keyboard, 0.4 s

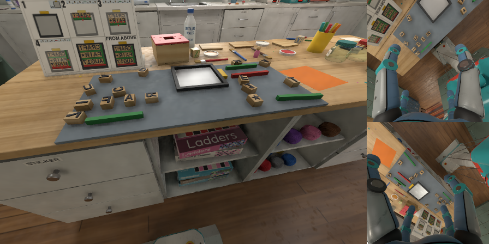R 260 -258 260, 0 100 0, -98 0 -20, 126, tips 0 -97 106, 51 0 128, 0 51 128, -51 0 128. L -145 -266 308, 0 100 0, 98 0 20, 126, tips 0 73 123, 73 0 123, 0 -73 123, -73 0 123. Base. Head -12 45. Camera 274, 0 71 71, 100 0 0

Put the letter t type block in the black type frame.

R> x22 index -9 0 -2 middle 0 -25 -5 ring 9 0 -2
